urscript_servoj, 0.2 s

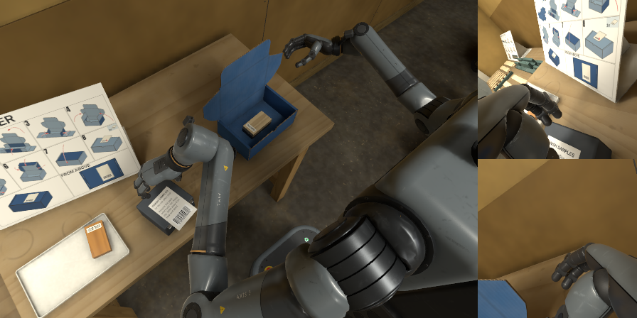R joints 10 29 7 84 88 -57 10, 620 -276 942, 10 91 -41, 99 -11 -1, 52, tips 17 12 124, 27 81 125, 6 81 125, -16 82 121. L joints 9 46 -30 117 8 -106 102, 496 332 930, 1 0 -100, -40 -92 0, 67, tips 17 -5 123, 27 -89 125, 6 -89 124, -16 -89 121. Torso joints 731. Base. Camera 130 406 1694, 34 -33 -88, -62 -78 5
servoj([0.1824, 0.5124, 0.1297, 1.4728, 1.5363, -0.9937, 0.1735]) # right
rq_move(117) # right
set_thumb([0.017, 0.012, 0.124]) # right
set_index([0.027, 0.081, 0.125]) # right
set_middle([0.006, 0.081, 0.125]) # right
set_ring([-0.016, 0.082, 0.121]) # right
servoj([0.1647, 0.8052, -0.5242, 2.0396, 0.1392, -1.8519, 1.7733]) # left
rq_move(76) # left
set_thumb([0.017, -0.005, 0.123]) # left
set_index([0.027, -0.089, 0.125]) # left
set_middle([0.006, -0.089, 0.124]) # left
set_ring([-0.016, -0.089, 0.121]) # left
set_torso([0.731])
set_base([0.000, 0.000, 0.0000])

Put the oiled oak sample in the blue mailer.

servoj([0.1826, 0.5125, 0.1293, 1.4735, 1.5353, -0.9932, 0.1745]) # right
set_thumb([0.017, 0.013, 0.124]) # right
set_middle([0.006, 0.080, 0.124]) # right
set_ring([-0.016, 0.081, 0.121]) # right
servoj([0.1140, 0.8781, -0.4103, 1.9805, 0.2049, -1.7658, 1.7359]) # left
rq_move(75) # left
set_thumb([0.017, -0.004, 0.123]) # left
set_base([0.000, 0.000, -0.0002])
